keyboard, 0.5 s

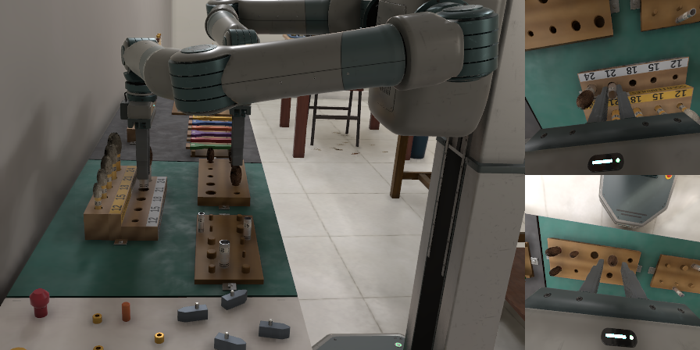R -38 429 1287, 0 100 0, 9 0 -100, 42. L -243 449 1207, 0 100 0, 9 0 -100, 20. Base. Camera 522, 2 34 94, 100 -5 0

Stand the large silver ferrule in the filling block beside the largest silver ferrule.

R> f32 L> f18 x20
